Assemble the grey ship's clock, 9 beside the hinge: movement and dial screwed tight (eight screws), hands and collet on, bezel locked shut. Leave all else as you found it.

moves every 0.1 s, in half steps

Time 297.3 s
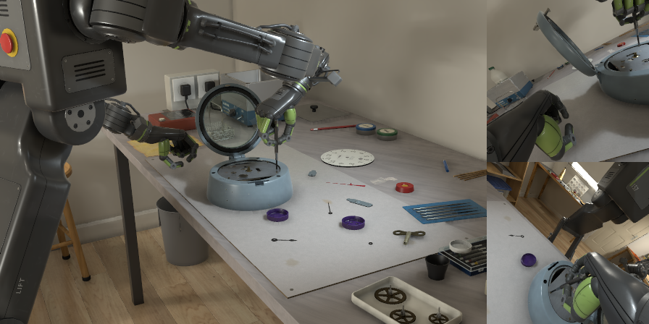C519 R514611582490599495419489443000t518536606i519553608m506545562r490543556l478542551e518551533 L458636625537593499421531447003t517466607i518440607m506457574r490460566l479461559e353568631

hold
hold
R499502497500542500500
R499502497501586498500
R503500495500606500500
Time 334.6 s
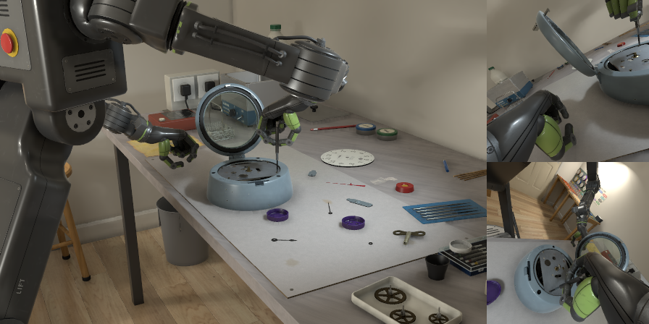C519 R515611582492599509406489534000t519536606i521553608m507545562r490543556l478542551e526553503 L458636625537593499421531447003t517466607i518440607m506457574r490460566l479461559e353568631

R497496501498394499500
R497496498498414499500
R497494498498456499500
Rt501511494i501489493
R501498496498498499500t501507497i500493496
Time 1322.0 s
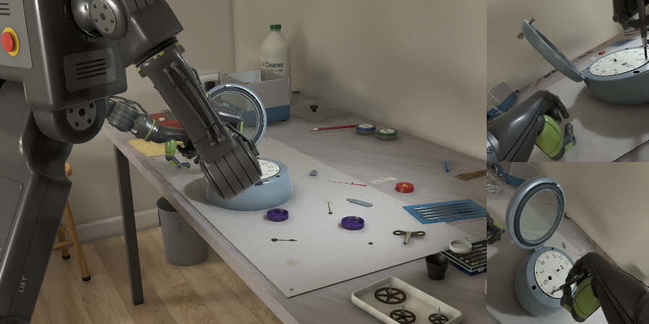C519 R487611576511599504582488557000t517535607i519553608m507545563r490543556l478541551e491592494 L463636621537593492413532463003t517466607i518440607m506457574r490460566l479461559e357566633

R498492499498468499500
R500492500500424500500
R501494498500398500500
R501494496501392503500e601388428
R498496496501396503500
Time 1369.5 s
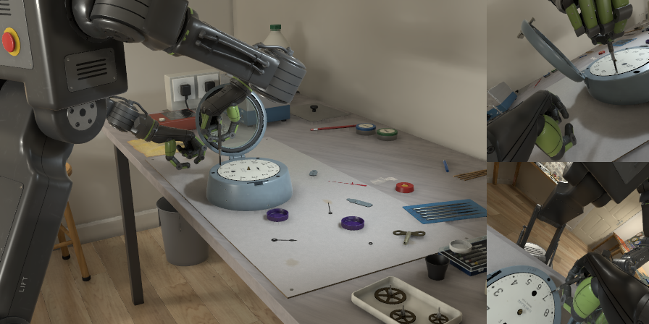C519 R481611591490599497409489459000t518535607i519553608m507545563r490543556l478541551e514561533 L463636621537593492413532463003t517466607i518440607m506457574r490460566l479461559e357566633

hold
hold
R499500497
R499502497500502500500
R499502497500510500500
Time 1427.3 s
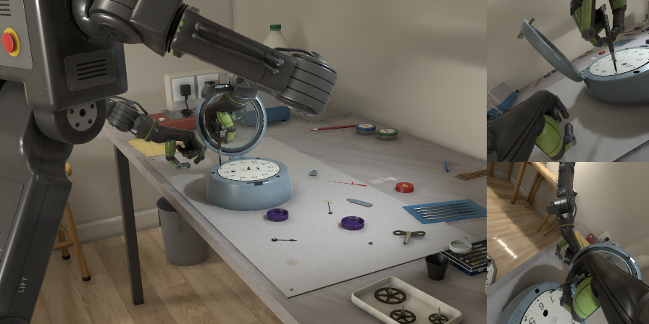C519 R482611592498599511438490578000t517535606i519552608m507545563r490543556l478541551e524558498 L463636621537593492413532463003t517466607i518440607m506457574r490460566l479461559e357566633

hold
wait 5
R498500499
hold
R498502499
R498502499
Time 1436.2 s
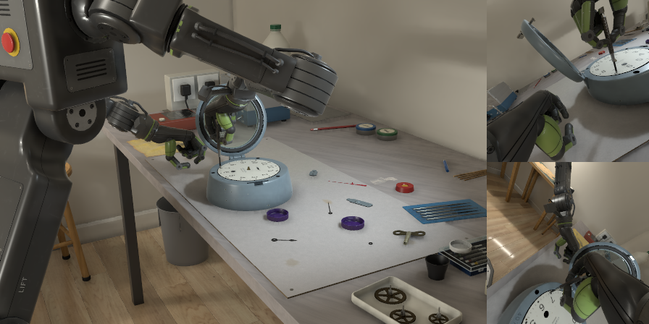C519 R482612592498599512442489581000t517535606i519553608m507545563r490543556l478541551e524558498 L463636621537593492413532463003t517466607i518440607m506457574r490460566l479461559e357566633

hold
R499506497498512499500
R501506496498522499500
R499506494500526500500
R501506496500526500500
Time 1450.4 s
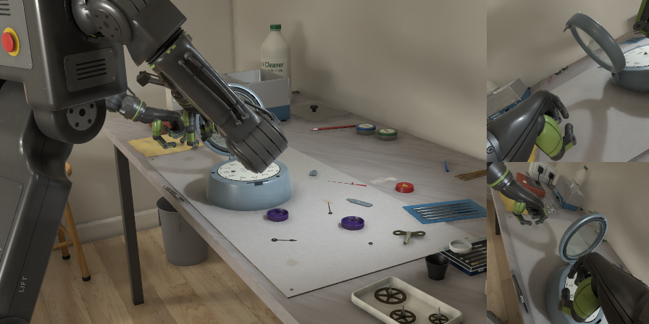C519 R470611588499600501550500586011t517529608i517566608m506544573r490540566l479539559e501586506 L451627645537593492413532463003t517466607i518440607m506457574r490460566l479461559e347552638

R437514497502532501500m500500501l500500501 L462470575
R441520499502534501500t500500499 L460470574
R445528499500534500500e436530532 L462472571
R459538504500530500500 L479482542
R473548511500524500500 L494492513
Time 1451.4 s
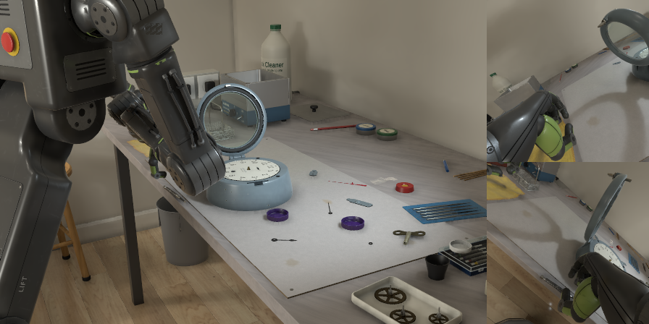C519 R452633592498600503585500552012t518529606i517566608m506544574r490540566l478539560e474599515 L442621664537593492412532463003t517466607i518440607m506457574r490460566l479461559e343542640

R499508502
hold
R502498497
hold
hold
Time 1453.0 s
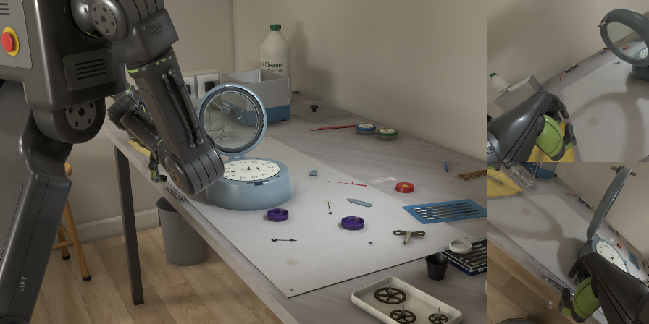C519 R452635593498600503586500552012t518529606i517566608m506544574r490540566l478539560e474598515 L442621663537593492412532463003t517466607i518440607m506457574r490460566l479461559e343543640

R501516498t501510496i502492496m500500498r500500498l501501498
R501520498t500503499i500498499m500499500r499500500l501500500
R501520498t501510496i501491496m500500498r500500498l500500498
R499516497t500498501i500500501m500500501r500500501l500500501
R499512497t500506498i501492498m500500498r500500498l500500499
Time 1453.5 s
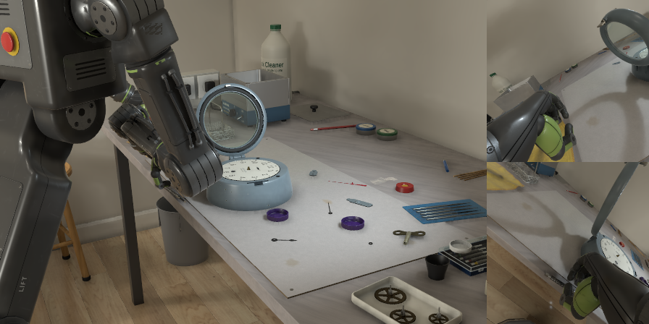C519 R452640593498600503586500552000t518538603i519558604m506543573r490540565l479539558e473599514 L442621663537593492412532463003t517466607i518440607m506457574r490460566l479461559e343543640

R499510497t499494503i499505503m500500502r500500501l500500501
R501508498i499505503r500500501
R501504498
Rr500500501
hold
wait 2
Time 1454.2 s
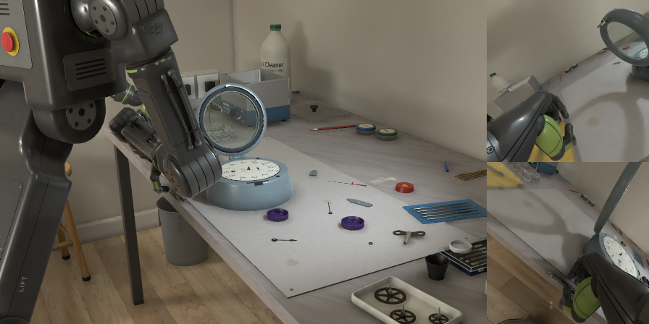C519 R452642593498600503586500552007t517532606i518563608m506543575r490540566l478539559e473599513 L442621663537593492412532463003t517466607i518440607m506457574r490460566l479461559e343543640

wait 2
R499500497
hold
R501502498
hold
R501500498
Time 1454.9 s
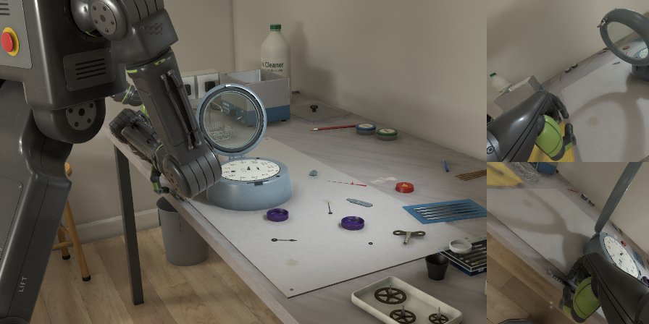C519 R452643593498600503586500552007t517532606i518563608m506543575r490540566l478539559e473599513 L442621663537593492412532463003t517466607i518440607m506457574r490460566l479461559e343543640

R499500497
R499502497
hold
R500500500
R500502500
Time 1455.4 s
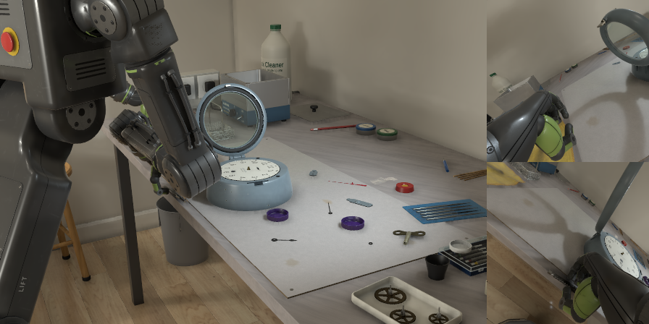C519 R452643593498600503586500552007t517532606i518563608m506543575r490540566l478539559e473599513 L442621663537593492412532463003t517466607i518440607m506457574r490460566l479461559e343543640

R499502497
R499498497
hold
Ri500499500
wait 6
R501498498
R504498498
hold
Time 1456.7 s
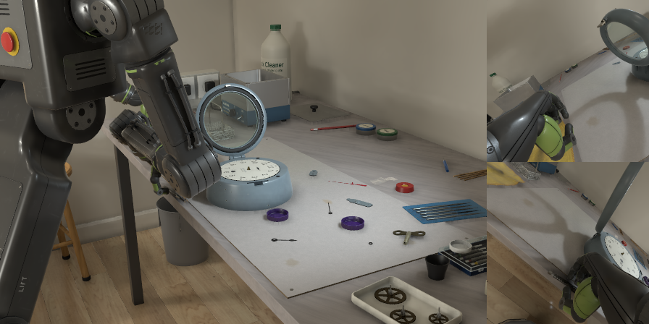C519 R452643593498600503586500552006t517532606i518562608m506543575r490540566l478539559e473599513 L442621663537593492412532463003t517466607i518440607m506457574r490460566l479461559e343543640

R503498499
hold
Ri500501500
Rt500505500i500496500
hold
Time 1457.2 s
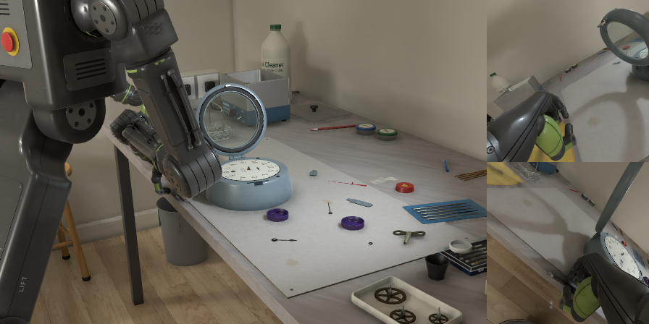C519 R453643593498600503586500552003t517534606i518561608m506543574r490540566l478539559e473599513 L442621663537593492412532463003t517466607i518440607m506457574r490460566l479461559e343543640

R499500497
Ri500496500
Ri500496500
Rt500501500i500496500
Rt500496500i500496500
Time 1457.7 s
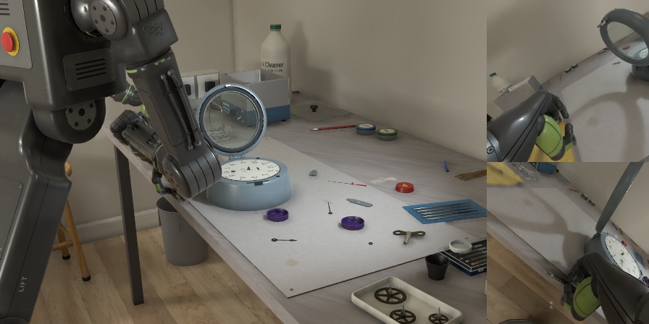C519 R453644593498600503586500552000t517537606i519555608m506543574r490540566l478539559e473599513 L442621663537593492412532463003t517466607i518440607m506457574r490460566l479461559e343543640

Rt500498500i500500499
Rt500501499i500499499m500500499r500500499
Rt501506498i501496498m500500497r500500497l501500497
Ri501495498
Rt501505498m500500497r500500497
Rt501506497m500500497r500500497l501501498
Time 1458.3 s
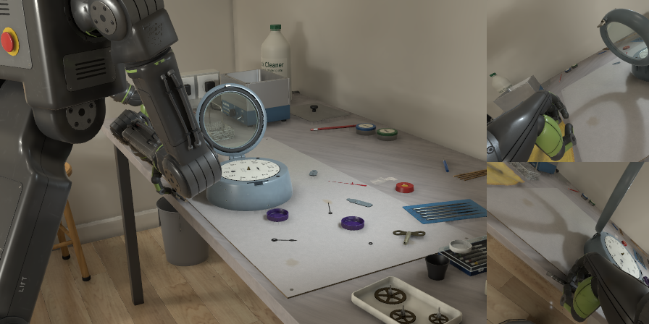C519 R453644593498600503586500552000t517536606i519554608m506543571r490540563l479539557e473599513 L442621663537593492412532463003t517466607i518440607m506457574r490460566l479461559e343543640

Rm500500497l501501498
Rm500500497r500500497l500500498
R501500498i501495497m500500497l500500498
Rm500500497r500501497l500500498
hold
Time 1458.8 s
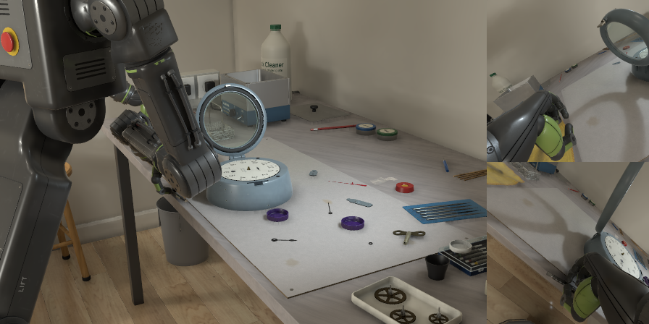C519 R453644593498600503586500552000t518536606i519554607m506544566r490540558l479540553e473599513 L442621663537593492412532463003t517466607i518440607m506457574r490460566l479461559e343543640

Rm500500497r500501498l500501498
R499500497
hold
Rm500501499r499501499l500501499
hold
hold
Rr500502499
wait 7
R501498498
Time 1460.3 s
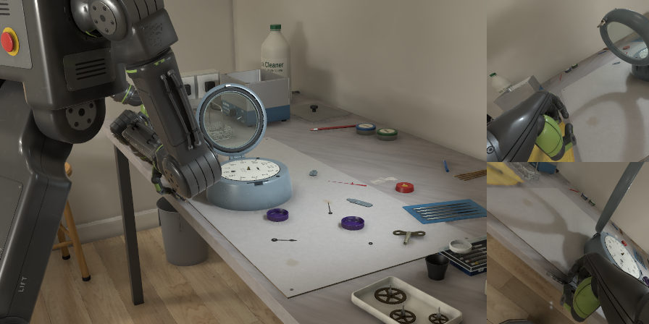C519 R453644593498600503586500552000t518536606i519554607m506545563r490543556l478542551e473599513 L442621663537593492412532463003t517466607i518440607m506457574r490460566l479461559e343543640

R503496499
R503492502
R504488505
R506490516
R509494526
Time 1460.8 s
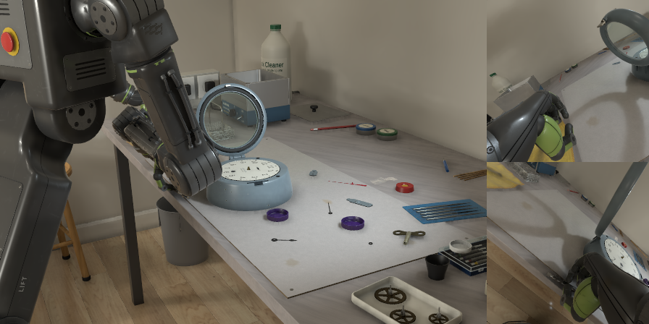C519 R454642596498600503586500552000t518536606i519554607m506545563r490543556l478542551e473599515 L442621663537593492412532463003t517466607i518440607m506457574r490460566l479461559e343543640

R511498531
R512498532
R509500523
R506500513
R504500505
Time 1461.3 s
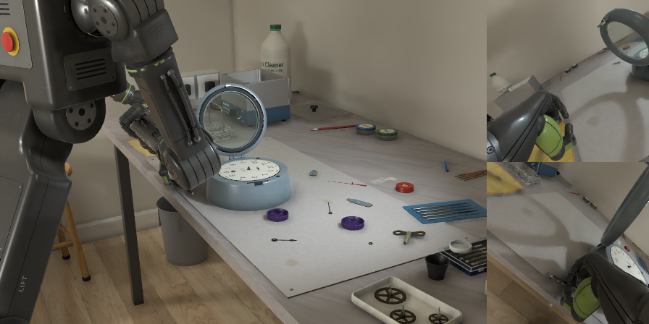C519 R456642603498600503586500552000t518536606i519554607m506545563r490543556l478542551e472598520 L442621663537593492412532463003t517466607i518440607m506457574r490460566l479461559e343543640

hold
hold
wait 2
R499502497
R499504497
R499504497
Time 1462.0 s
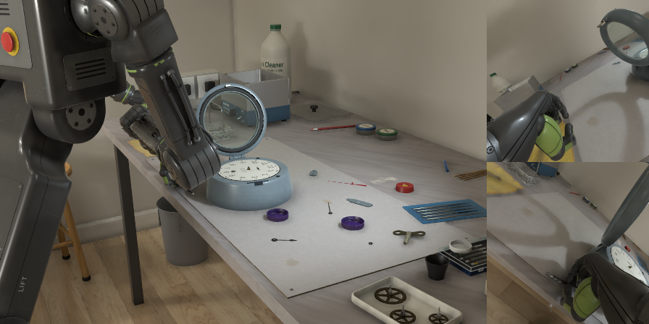C519 R456643603498600503586500552000t518536606i519554607m506545563r490543556l478542551e472597520 L442621663537593492413532463003t517466607i518440607m506457574r490460566l479461559e343543640

hold
R499504497
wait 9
R499498497i501494497
R499496497
R501492498
R499488497
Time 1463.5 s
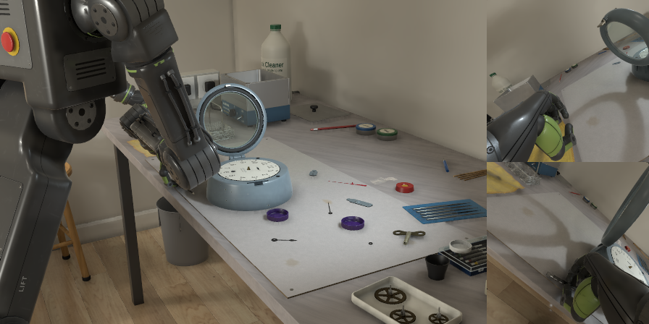C519 R456643603498600503586500552000t518536606i520554608m506545563r490543556l478542551e472598520 L442621663537593492412532463003t517466607i518440607m506457574r490460566l479461559e343543640

R499486497
R501486498
R501490498
hold
hold
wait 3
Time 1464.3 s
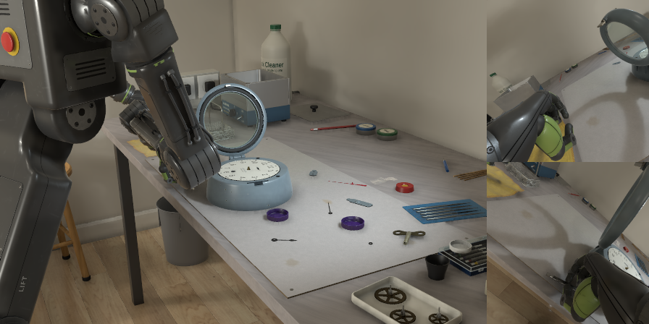C519 R456640603498600503586500552000t518536606i520554608m506545563r490543556l478542551e472597521 L442621663537593492412532463003t517466607i518440607m506457574r490460566l479461559e343543640

R503476488
R507454476
R510448471
R514448468
R521446461500502500500e527496484
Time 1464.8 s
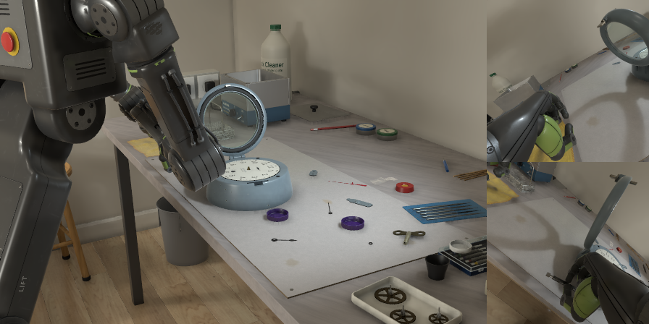C519 R458630597498600503586500552000t518536606i520554608m506545563r490543556l478542551e475597517 L442621663537593492412532463003t517466607i518440607m506457574r490460566l479461559e343543640

R532448452
R549460441500504500500
R561474430500508500500
R570484424500512500500e547486430
R574492422500514500500e547480423
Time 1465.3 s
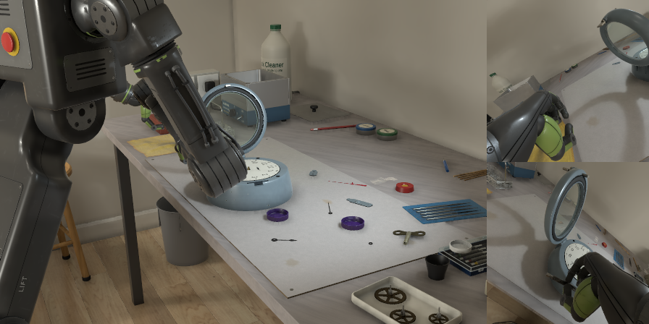C519 R472621581498600504589500546000t518536606i520554608m506545563r490543556l478542551e487595503 L442621663537593492412532463003t517466607i518440607m506457574r490460566l479461559e343543640

R572498421498516499500e541476417
R567502417498518499500e533472414
R564508415500520500500e530468412
R565510413500522500500e527462410
R565510413500524500500e524454413
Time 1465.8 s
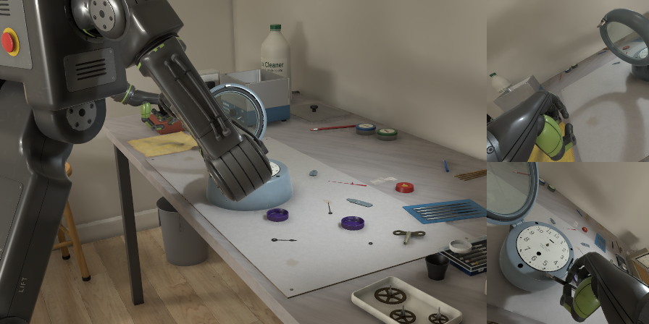C519 R490622559499600504595500530000t518536606i520554608m506545563r490543556l478542551e496587479 L442621663537593492412532463003t517466607i518440607m506457574r490460566l479461559e343543640

R564510415500524500500e525444416
R564512415500522500500e526436421
R565512416498522499500e524430427
R567516417498524499500e525424437
R569520421500524500500
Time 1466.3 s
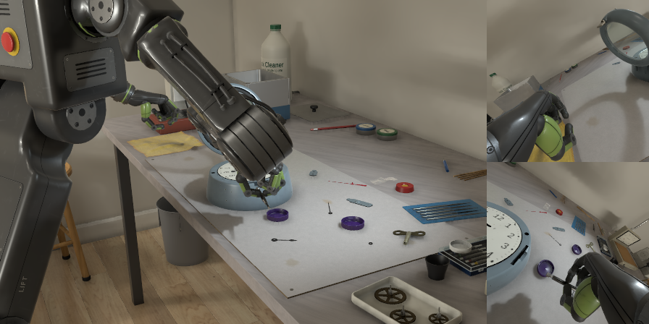C519 R508626536500600504600500509000t518536606i520554608m506545563r490543556l478542551e503568458 L442621663537593492412532463003t517466607i518440607m506457574r490460566l479461559e343543640

R570522424500522500500
R571522422498522499500
R571522422498522499500
R571522422500522500500
R570520424500522500500e526432498
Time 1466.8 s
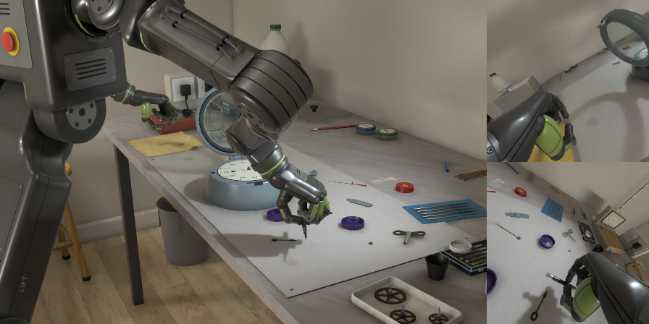C519 R528633515500600504599500488000t518536606i520554608m506545563r490543556l478542551e509547449 L442621663537593492412532463003t517466607i518440607m506457574r490460566l479461559e343543640

R567520429498522499500e524444504
R553524442499518497500e511472502
R535528458501512498500
R517528478500506500500
R504522493
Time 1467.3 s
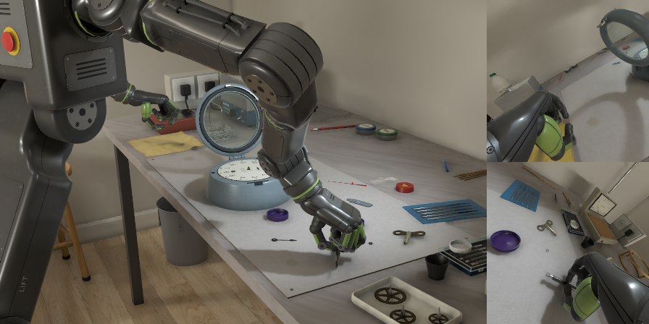C519 R541640502501600504597500474000t518536606i520554608m506545563r490543556l478542551e511541449 L442621663537593492412532463003t517466607i518440607m506457574r490460566l479461559e343543640

R497512501
hold
R498498499
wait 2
R498498499
R498500499
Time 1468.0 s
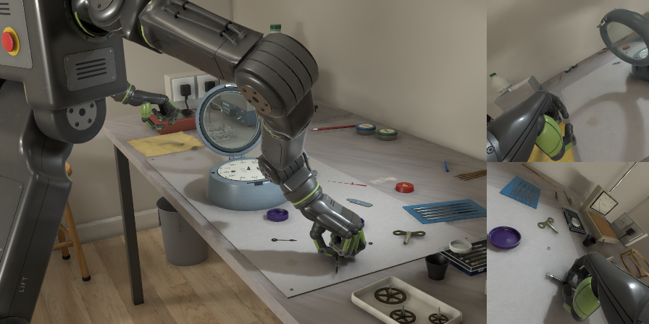C519 R541642502501600504597500475000t518536606i520554608m506545563r490543556l478542551e510544449 L442621663537593492412532463003t517466607i518440607m506457574r490460566l479461559e343543640

R498502499
R497504501
R497504501
R498498499
hold
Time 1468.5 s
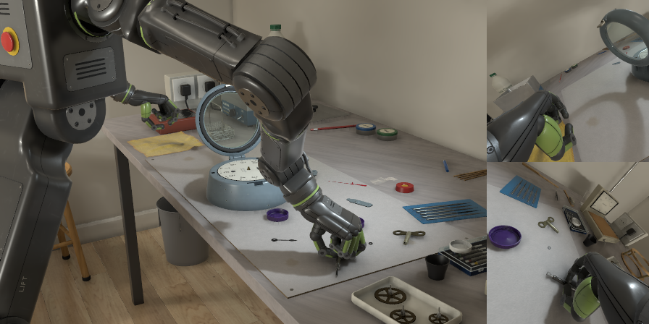C519 R541643502501600503597500475000t518536606i520554608m506545563r490543556l478542551e509545449 L442621663537593492412532463003t517466607i518440607m506457574r490460566l479461559e343543640

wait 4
Rt501505498
Rt500502499i500498499
Rt500499500i500501500
Rt500497500i500503500
Rt500495500i500505500
Rt500495501i499508500m500499504r500498504l500499503
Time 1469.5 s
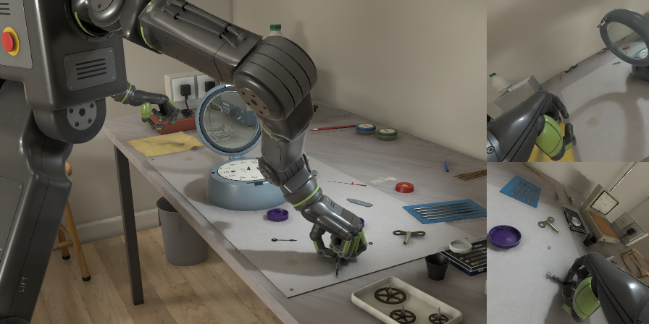C519 R541643502501600504597500475003t518533606i520557608m506545563r490543556l478542551e509545449 L442621663537593492412532463003t517466607i518440607m506457574r490460566l479461559e343543640

Rm500498507
Ri499504500m500498507r500498507l501498506
Ri499501500m500500506r500500504l501499503
Rm500501504r500500504l500500503
Rm500501503l500500502
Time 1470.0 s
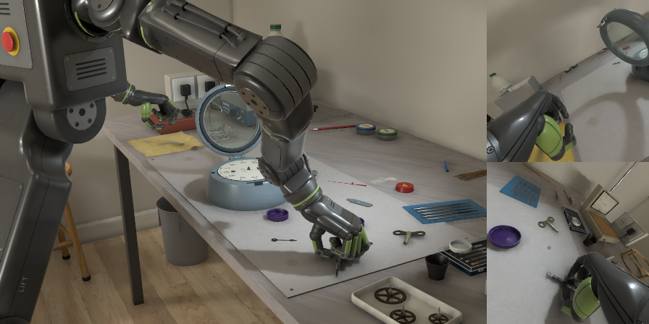C519 R541643502501600504597500475008t518530607i518563608m506543572r490541563l478540557e509545449 L442621663537593492412532463003t517466607i518440607m506457574r490460566l479461559e343543640

Rr500500502
Rr500500502
Rl501500501
Rr500499501
hold
Rl500499501
R497496501
hold
R497498501
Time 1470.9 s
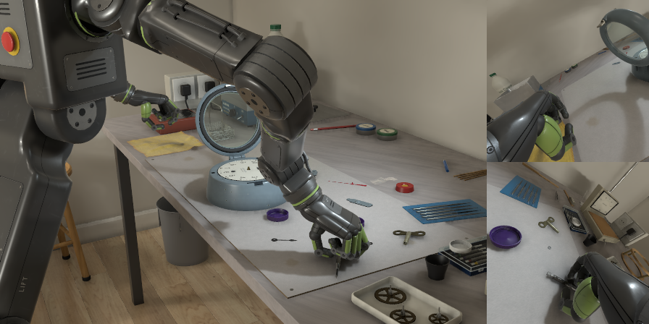C519 R540643502501600504597500475008t518530607i518563608m506543574r490540566l479539560e509545449 L442621663537593492412532463003t517466607i518440607m506457574r490460566l479461559e343543640

hold
hold
R498486499
R499472497500498500500
R501458498500488500500
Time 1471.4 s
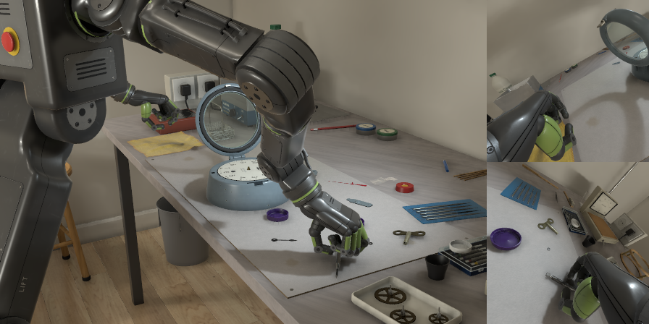C519 R540640502501600504597500475008t518530607i518563608m506543574r490540566l479539560e511542449 L442621663537593492412532463003t517466607i518440607m506457574r490460566l479461559e343543640

R500448500500476500500
R500444500500468500500
R498450499500468500500
R498468499500480500500
hold
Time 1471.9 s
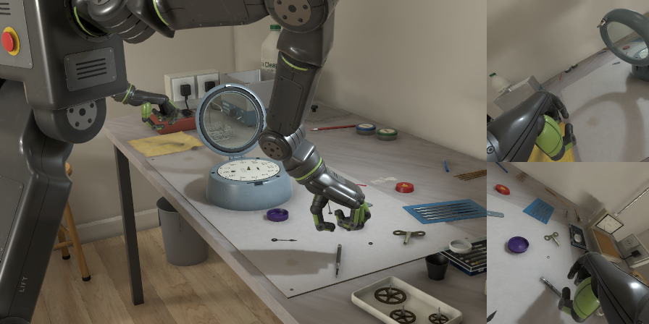C519 R541628502500600503600500499008t518530607i518563608m506543574r490540566l479539560e521517459 L442621663537593492412532463003t517466607i518440607m506457574r490460566l479461559e343543640

hold
R498498499
hold
hold
hold
hold
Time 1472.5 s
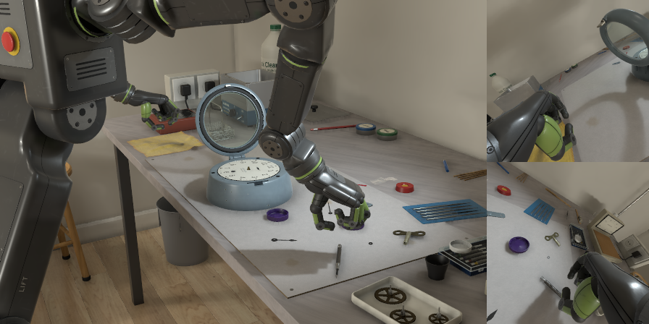C519 R541628502500600504600500499008t518530607i518563608m506543574r490540566l479539560e521517459 L442621663537593492412532463003t517466607i518440607m506457574r490460566l479461559e343543640

R498498499500498500500
R499498502502496501500
R503500507502492501500
R507502514502486501500
R507504522503478502500e495506489
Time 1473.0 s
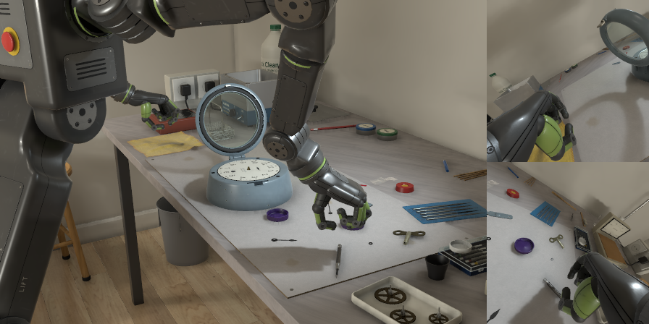C519 R542629505499600505600501508008t518530607i518563608m506543574r490540566l479539560e521517459 L442621663537593492412532463003t517466607i518440607m506457574r490460566l479461559e343543640

R508504527505472503500e493510488
R509504533508464503500e492512487
R510504536506458502500e493514488
R506504538504452501500e492516487
R503504538506446499500e492518487
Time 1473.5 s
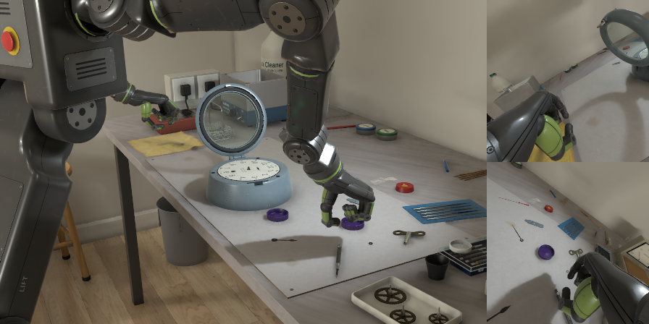C519 R544630514494600508589502545008t518530607i518563608m506543574r490540566l479539560e519520456 L442621663537593492412532463003t517466607i518440607m506457574r490460566l479461559e343542640

R502504537507440497500e493520488
R498504535505434496500e495524489
R493506532502430494500
R489506527500426493500
R486506522501422491500
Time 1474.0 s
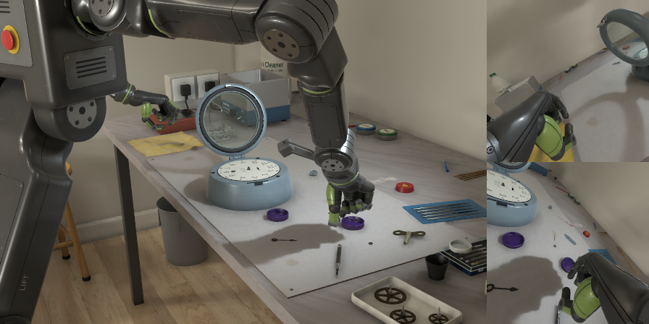C519 R543632523495600506543497590008t518530607i518563608m506543574r490540566l479539560e517527454 L442621663537593492412532463003t517466607i518440607m506457574r490460566l479461559e343543640

R483508515501420491500e499534504
R481510507499420490500e505530511
R483506501499418490500e507526514
R484506492498420492500e506528516
R487504484497422493500e508526520
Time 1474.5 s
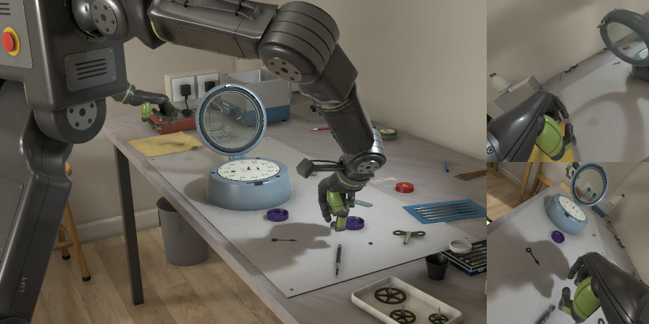C519 R540635523501600503469498595008t518530607i518563608m506543574r490540566l479539560e518535456 L442621663537593492412532463003t517466607i518440607m506457574r490460566l479461559e343542640

R489504481496424495500e511524524
R494498477498430496500e508520520
R499494473497434498500e511518524
R500494471494440501500e511516527
R503490473496446502500e513512528
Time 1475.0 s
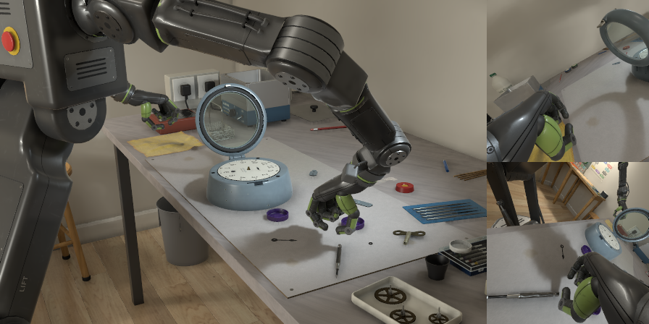C519 R539635516502600501419501558008t518530607i518563608m506543574r490540566l479539560e520540462 L442621663537593492412532463003t517466607i518440607m506457574r490460566l479461559e343542640

R505488474495452504500
R508484477495460504500
R507486478495468504500
R507486483496474502500
R503488488496480502500
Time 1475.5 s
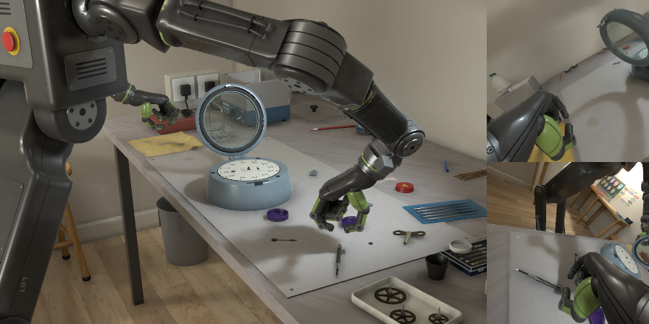C519 R542632510500600497404500529008t518530607i518563608m506543574r490540566l479539560e522541467 L442621663537593492412532463003t517466607i518440607m506457574r490460566l479461559e343543640

R502492494499488502500
R499496497
hold
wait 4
R496516495498496499500e506504513
R496532492498494499500e503514517
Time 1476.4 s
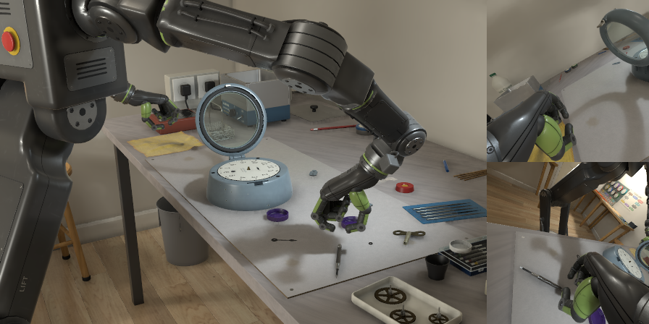C519 R542633509499600496403500524008t518530607i518563608m506543574r490540566l479539560e523542468 L442621663537593492412532463003t517466607i518440607m506457574r490460566l479461559e343543640

R496538492500494500500e502522518
R494536491500492500500e501524517
R496526495
R497518498
R498508499
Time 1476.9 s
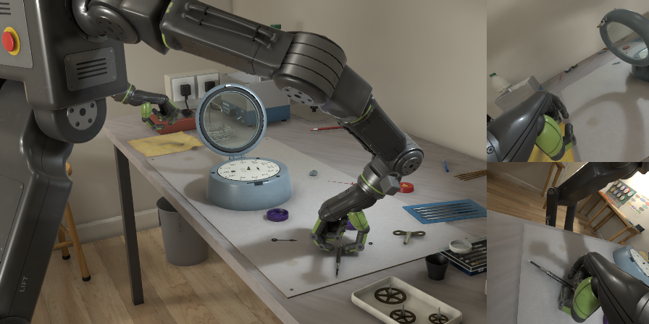C519 R541642507499600496402500520008t518530607i518563608m506543574r490540566l479539560e523547472 L442621663537593492412532463003t517466607i518440607m506457574r490460566l479461559e343543640

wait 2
R497498501
hold
R497500501
R498502499
hold
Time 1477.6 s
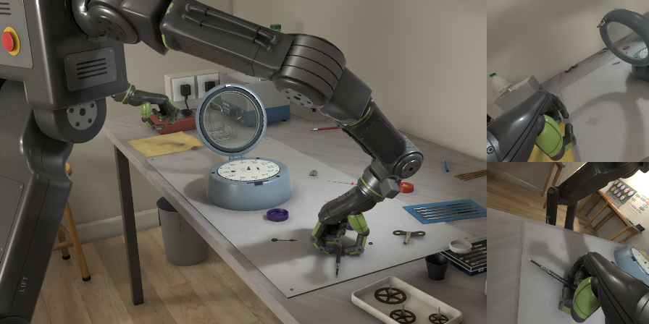C519 R541643507499600496402500520008t518530607i518563608m506543574r490540566l479539560e523548472 L442621663537593492412532463003t517466607i518440607m506457574r490460566l479461559e343543640

R498500499
R498500499
R498502499
hold
R498498499
hold
R498498499
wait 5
R498500499
hold
hold
hold
Rt500505500i500496500
